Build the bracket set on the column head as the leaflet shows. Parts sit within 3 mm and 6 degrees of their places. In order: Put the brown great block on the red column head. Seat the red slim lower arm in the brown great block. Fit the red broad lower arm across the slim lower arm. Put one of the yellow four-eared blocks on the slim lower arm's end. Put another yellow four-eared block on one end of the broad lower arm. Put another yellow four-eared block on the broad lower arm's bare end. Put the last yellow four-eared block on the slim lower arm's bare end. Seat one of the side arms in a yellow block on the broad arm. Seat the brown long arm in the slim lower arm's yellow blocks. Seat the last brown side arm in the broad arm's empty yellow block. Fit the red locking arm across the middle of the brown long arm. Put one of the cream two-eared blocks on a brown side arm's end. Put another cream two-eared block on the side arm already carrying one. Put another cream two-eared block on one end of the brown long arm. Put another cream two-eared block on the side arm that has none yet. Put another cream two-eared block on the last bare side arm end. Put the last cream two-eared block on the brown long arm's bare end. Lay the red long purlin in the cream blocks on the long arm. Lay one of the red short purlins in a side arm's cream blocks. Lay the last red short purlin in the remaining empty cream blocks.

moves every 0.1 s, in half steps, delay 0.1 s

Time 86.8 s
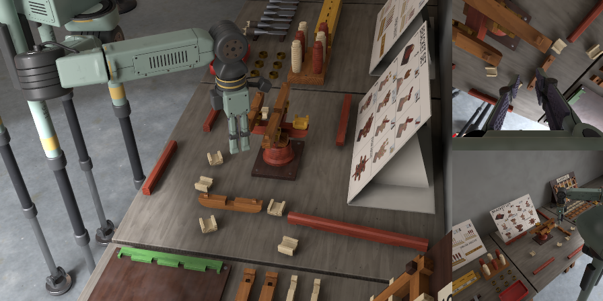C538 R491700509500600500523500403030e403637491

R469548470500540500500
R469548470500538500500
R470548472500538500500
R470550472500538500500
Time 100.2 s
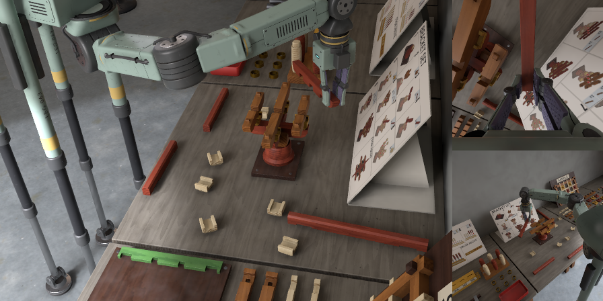C538 R549693542500600500592500540019e465645510

R485466485502462501500
R483478484500462500500
R483488484500460500500
R483496484499460502500
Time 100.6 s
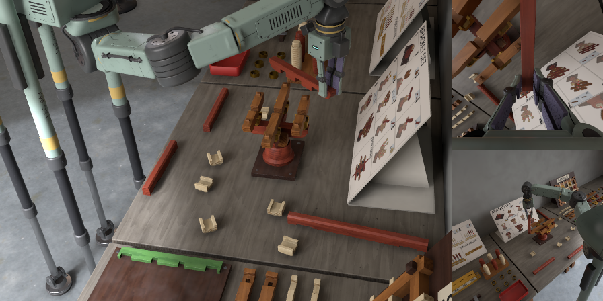C538 R545686539501600500577500564019e462644508

R485500483499462502500
R485500485500462500500
R485500485502462501500
R485500485502462501500
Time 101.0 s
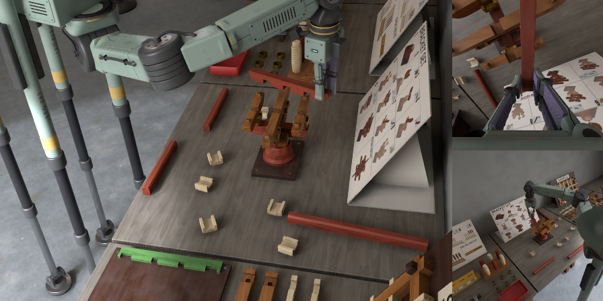C538 R542686535500600500555500584019e459645505

R484502487500464500500
R486508487500468500500e483498489
R489514489501474503500e483488493
R494522493501484503500e489494495
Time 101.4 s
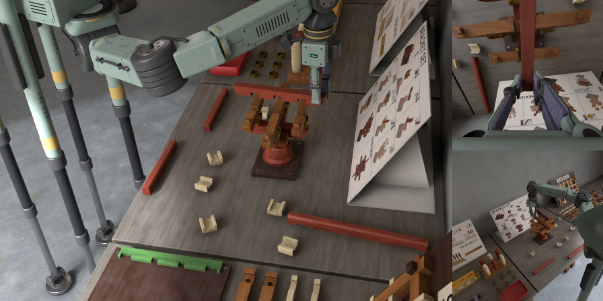C538 R539687533501600500534500594019e456646503

R497526497500492500500
R498520499
hold
hold
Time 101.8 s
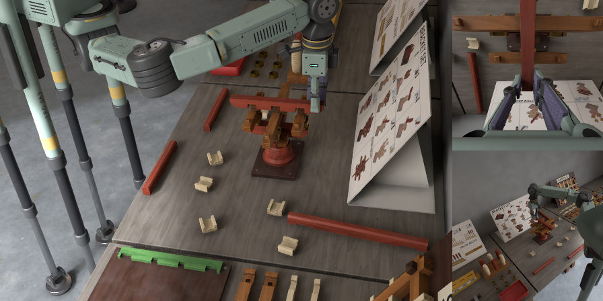C538 R538692532500600500526500597019e454646502

hold
R502502501
R502508501
R501512503
R499514502
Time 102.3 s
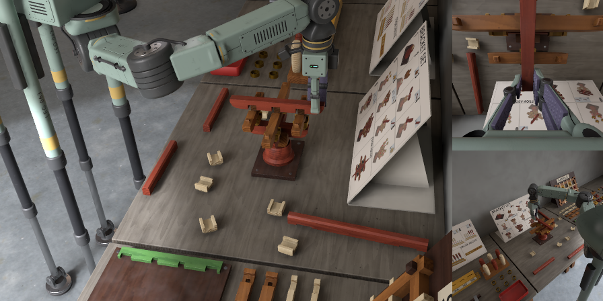C538 R538692532500600500526500596019e454646502

R500516500
R500516500
R500516500
R498514499
